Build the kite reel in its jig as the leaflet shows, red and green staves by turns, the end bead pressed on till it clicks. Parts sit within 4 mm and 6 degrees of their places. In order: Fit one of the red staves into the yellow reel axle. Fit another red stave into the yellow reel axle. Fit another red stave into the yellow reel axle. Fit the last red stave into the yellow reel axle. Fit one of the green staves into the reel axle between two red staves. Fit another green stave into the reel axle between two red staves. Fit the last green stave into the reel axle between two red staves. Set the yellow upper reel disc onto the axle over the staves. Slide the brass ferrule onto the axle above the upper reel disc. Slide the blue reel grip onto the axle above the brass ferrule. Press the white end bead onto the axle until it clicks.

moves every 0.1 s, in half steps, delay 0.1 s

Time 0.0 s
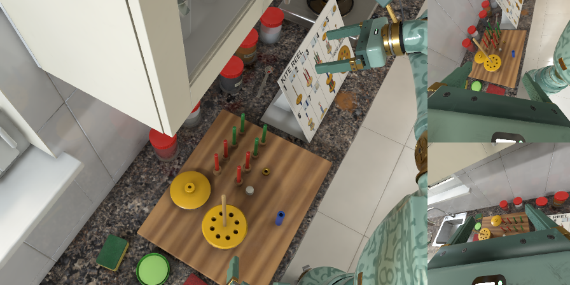C563 R556683403416549522535520591110e628711431 L518719293503567574583540461110e535731201

hold
R501494499 L501494499e501482490
R501480499e497482500 L501478499e506450475
R503462500e494466500 L501462499e508422469
R503450500e497454500 L501450499e510414473
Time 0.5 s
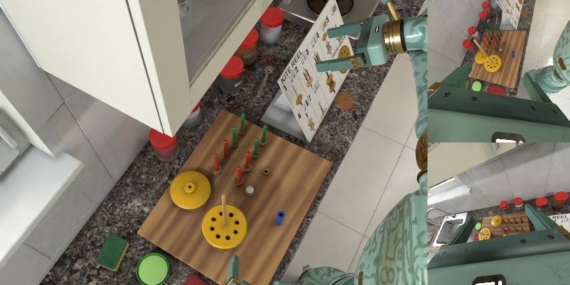C563 R556680403416549522535520591110e628709431 L518716293503567574583540461110e535726199

R501448499e500450500 L501448499e508420480
R500452500e500452500 L500452500e508426483
R499462499e497464500 L500464500e510438484
R499480499e494482500 L500480500e507458487
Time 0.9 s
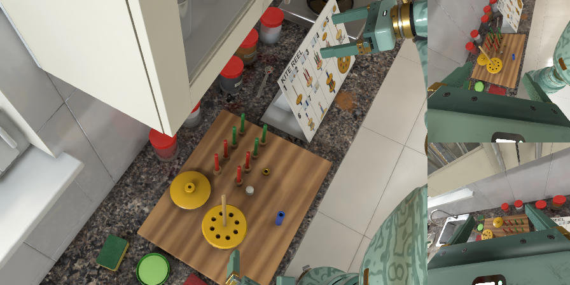C563 R556669403416549522535520591110e628699431 L518706293503567574583540461110e537709195

Le504480490
hold
hold
hold
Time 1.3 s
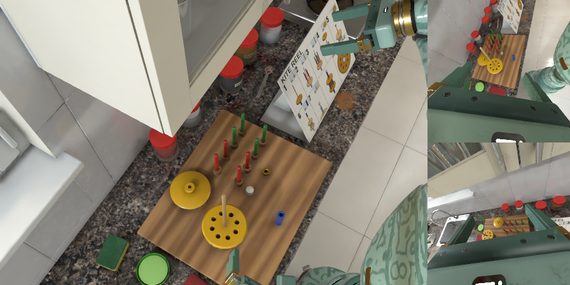C563 R556668403416550522535520591110e627697431 L518705293503567574583540461110e538703193

L501498499
hold
R497500497501496499500
R492504492506490497500
R484508484507484496500
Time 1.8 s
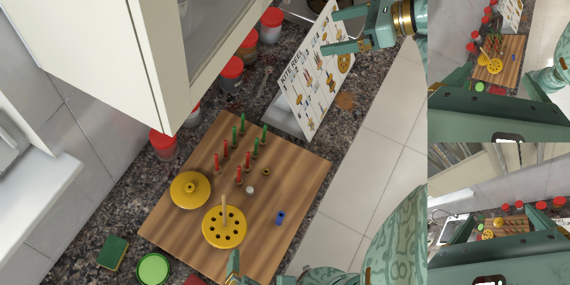C563 R555668403416550520533519592110e627697431 L518704293503567574583540461110e538703193

R479510476510480496500
R475514469511472494500
R472518460513466493500
R469522452514460494500e489504500
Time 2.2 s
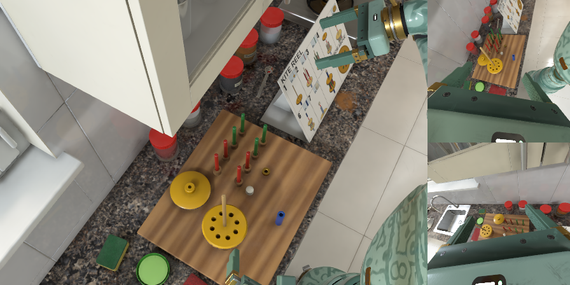C563 R551671398415552510518510598110e626696431 L518704293503567574583540461110e538703193

R467524442513454496500e486506500
R467524431511448497500e484506501
R467526422507444499500
R470524414500440503500
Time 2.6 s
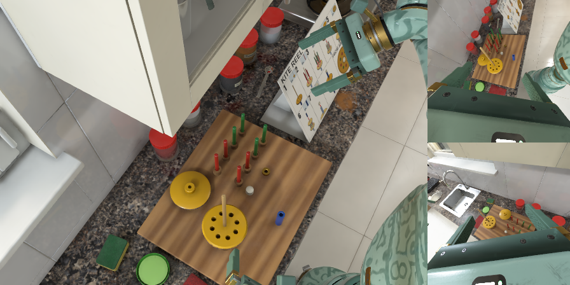C563 R544676385418555487484500599110e624696431 L518705293503567574583540460110e538703193

R476520408494440506500e484510501
R483514404489440511500e479512499
R486506404480442514500e483510500
R486498410472448517500e484506499
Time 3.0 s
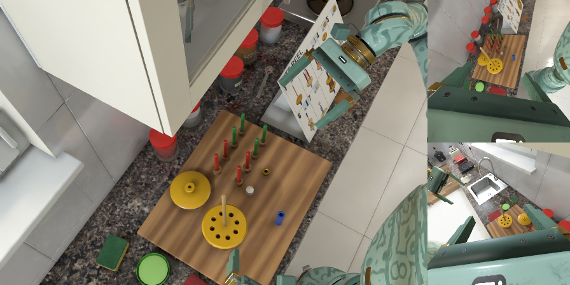C563 R539680366428550451445502583110e622696431 L518704293503567574583540461110e538703193

R483486418465458518500e483506500
R479478434458468520500e484504499
R470474451453480518500e490502501
R459474473451492518500e487502499
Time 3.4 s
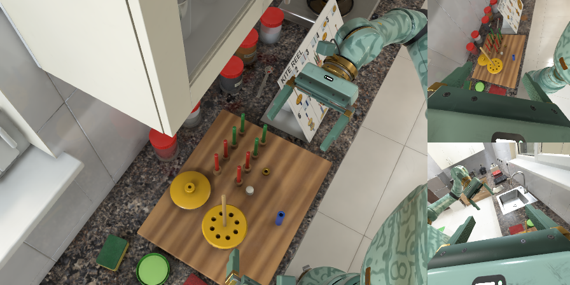C563 R535678350442525423423513562110e619697431 L518704293503567574583540461110e538703193

R446478497451506516500e493502501
R432492523453522510500e490502499
R421510542458534503500e492502500
R415534559465544496500
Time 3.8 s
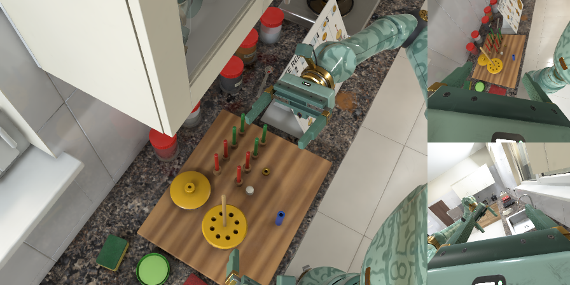C563 R522675351435493425426527562110e617698431 L518705293503567574583540461110e538703193

R418560571475550489500e492500500
R429586571484552482500
R441612565493550473500
R456628552501544467500
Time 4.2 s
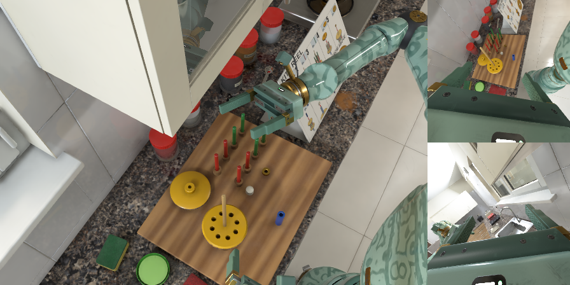C563 R506689365412490453454544577110e614698430 L518704293503567574583540461110e538703193

R473644541510538459500e479502499
R490650530517532455500e476496499
R509648520523524452500e475496497
R525644517525518449500e473492496
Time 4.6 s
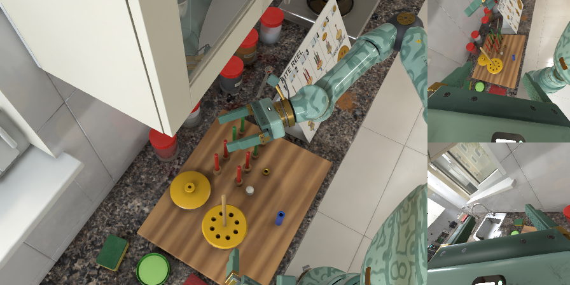C563 R500719373404519478488546588110e610699430 L518704293503567574583540461110e538703193

R538636516528514449500e473492496
R548622517528508452500e479494496
R554608517528504455500e483496497
R555592518525502458500e482492496
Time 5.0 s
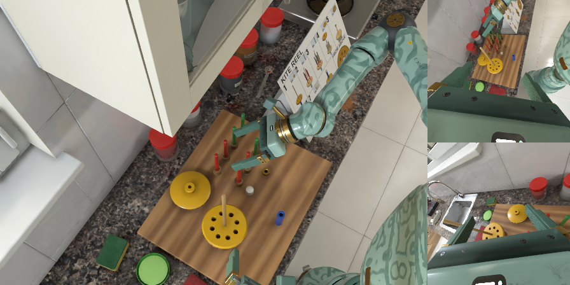C563 R509746377416554493509527596110e605698429 L518704293503567574583540461110e538703193

R555578518524500462500e482488496
R550560516520498469500
R542548514516498473500
R534534511513500479500
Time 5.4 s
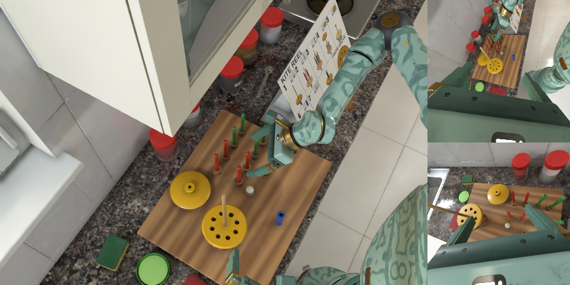C563 R519762380432573503513508599110e603696428 L518704293503567574583540461110e538703193

R524522507508500486500
R514512503504498493500
hold
R501500501501500499500
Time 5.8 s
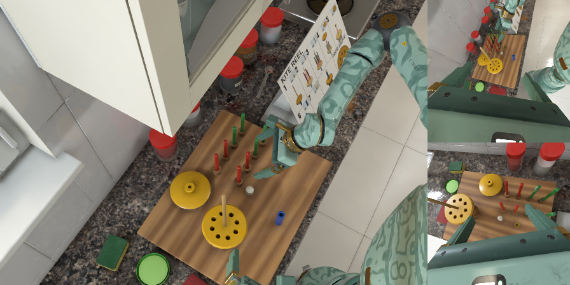C563 R524767382439579507513502599110e602696428 L518704293503567574583540461110e538703193

hold
hold
hold
R496528499500500500460 L497498466
R490554499499500501460e472512492 L491498432
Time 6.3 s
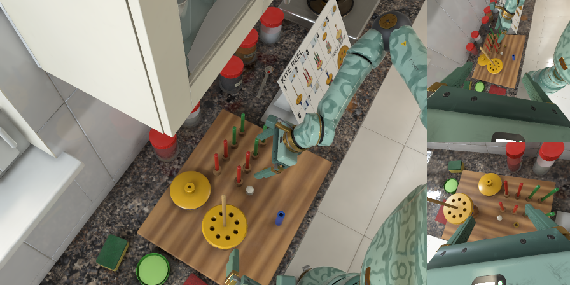C563 R524767382439579507513501599110e602696428 L518704293503567574583540461110e538703193

R484560499499500501460 L486500407
R482548499500500500465 L484500397
R484532501 L484500394
R489518503 L486498398
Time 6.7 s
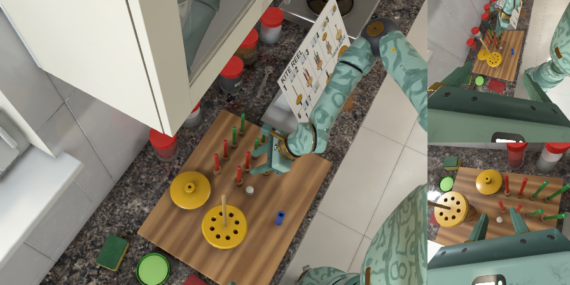C563 R520778382439579507513502599036e595699426 L515704276503567574583540461110e547703180

R496508501 L487500402
L489500410
L489500424501500499500
L490500439
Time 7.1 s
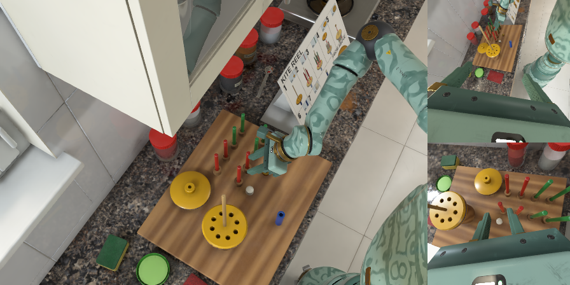C563 R519780382439579507513502599036e593701425 L512704255503567574583540461110e559701170

L493500456
L496500470
L499500484
hold
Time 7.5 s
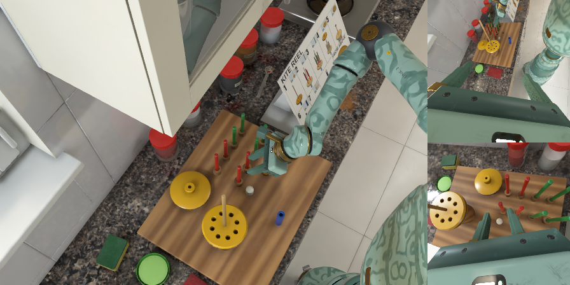C563 R519780382439579507513502599036e593701425 L511705245503566575583540461110e564699166

R500500500
hold
R496504501
R475528509500502500500
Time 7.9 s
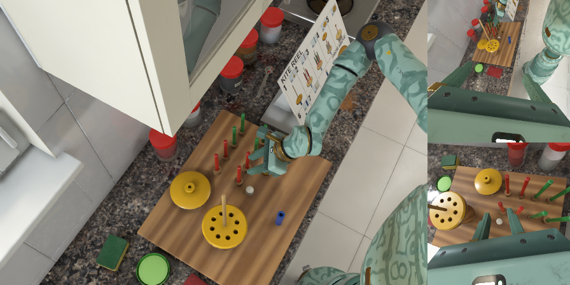C563 R519781382439579507513502599036e593701425 L511705244503566575583540461110e564699166

R455552514500504500500
R458550511
R473532504
R489514500 L501498499
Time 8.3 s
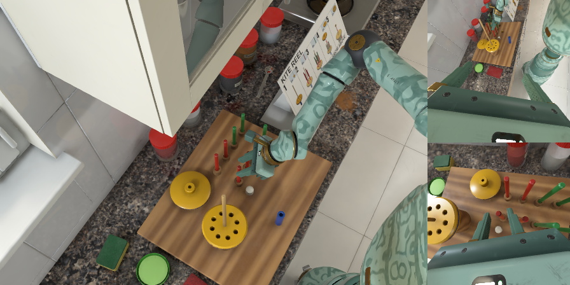C563 R511789384439579508515502599036e587704422 L510705244503566575583540461110e564699166

R499504501
hold
R500500500500500500464
hold
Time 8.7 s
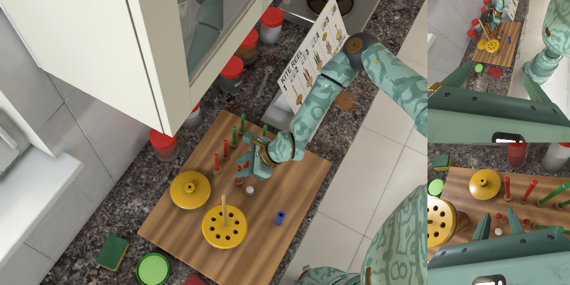C563 R510791385439579508515502599036e586705421 L511704244503566575583540461110e564699166

hold
hold
hold
hold
R501470501
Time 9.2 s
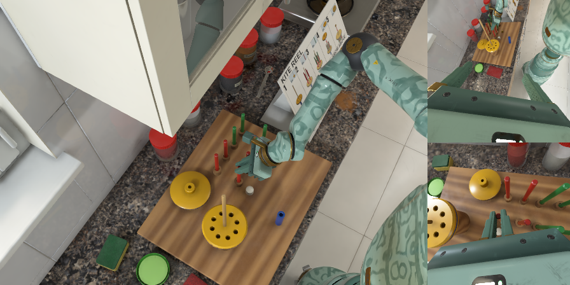C563 R510791384439579508515502599011e585705421 L511705244503566575583540461110e564699166

R499442499500498500500
R493430484500486500500
R484434467500474500500
R480436458500466500500
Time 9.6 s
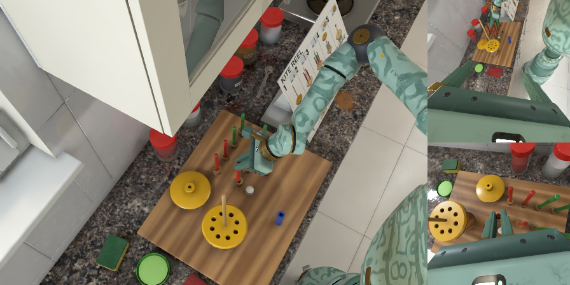C563 R509779382438579504508502600011e587700423 L511704244503566575583540461110e564699166

R480438452500462500500
R482440448500462500500
R482444442500462500500
R477452435500460500500e473472487
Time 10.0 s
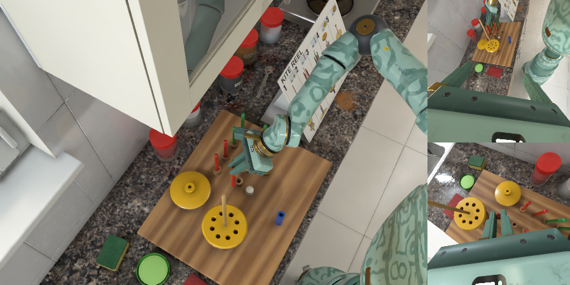C563 R505766372440579488481501598010e586692422 L511705244503566575583540461110e564699166

R472460429499460499500e463476477
R462474425499462499500e449476466
R453486425499464501500
R453500434499472501500
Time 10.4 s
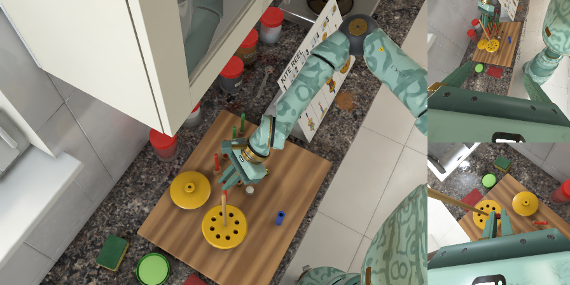C563 R498759356446579471455502589010e578686417 L511705244503566575583540461110e564699166

R460506446500480500500
R479512465500486500500
R494512480
R500508494
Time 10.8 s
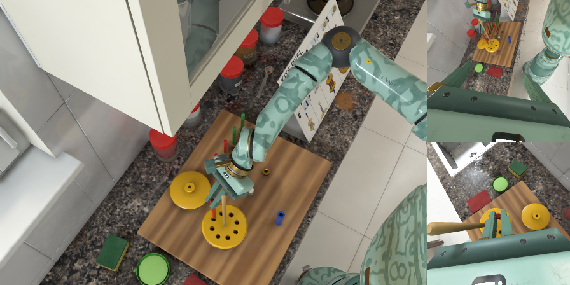C563 R490761346450579463443502582010e568686409 L511705244503566575583540461110e564699166

R501502499500498500500
hold
R500500500500500500500
hold
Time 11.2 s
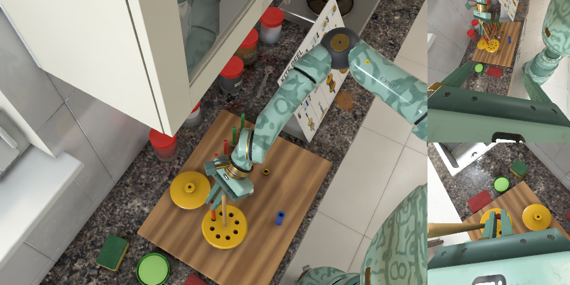C563 R490761346450579463442502581010e567687408 L511705244503566575583540461110e564699166

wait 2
R501502499
R501506499501500501500
R500512500
R500514500
